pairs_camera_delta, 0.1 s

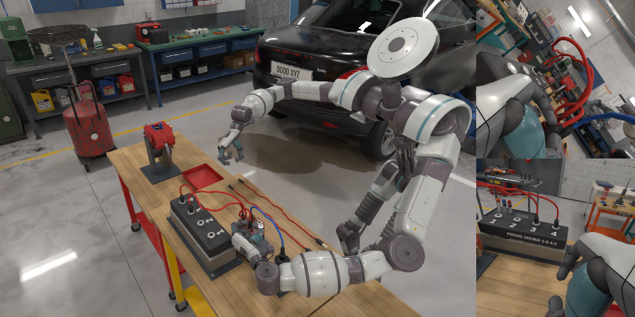R -26 26 1522, 22 96 19, -87 28 -40, 16, tips 24 33 133, 25 84 135, 9 54 92. L 48 251 1221, 28 -51 81, 96 12 -26, 6, tips 23 -39 132, 28 -75 135, 9 -56 80. Base. Camera 1009, -4 -85 -52

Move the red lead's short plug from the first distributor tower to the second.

R: position x=+0 y=+0 z=+0 grip=+1 thumb thumb_x=+0 thumb_y=+0 thumb_z=+0 index index_x=+0 index_y=+0 index_z=+0 middle middle_x=+0 middle_y=+0 middle_z=+0 | L: position x=+0 y=+0 z=+0 grip=+13 thumb thumb_x=+1 thumb_y=+8 thumb_z=+1 index index_x=-2 index_y=-9 index_z=+0 middle middle_x=+0 middle_y=+0 middle_z=+7 | base forward=+0 left=+0 turn_left=+0.0
